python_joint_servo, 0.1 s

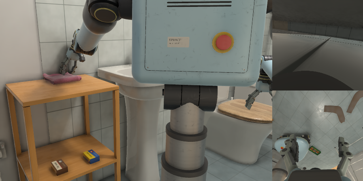R joints 24 24 85 24 -105 -2, 486 -406 694, 0 0 -100, 0 -100 0, 104. L joints 62 29 38 -7 -89 24, 598 632 823, -1 42 -91, 74 -60 -29, 41. Torso joints 353. Camera -648 70 1075, 96 12 -26, 13 -99 0
right.servo_j([0.419, 0.426, 1.492, 0.416, -1.833, -0.034])
right.gripper.move(0.104)
left.servo_j([1.078, 0.505, 0.668, -0.129, -1.553, 0.421])
left.gripper.move(0.041)
torso.move(0.353)

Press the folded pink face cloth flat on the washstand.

left.servo_j([1.073, 0.506, 0.664, -0.128, -1.544, 0.422])
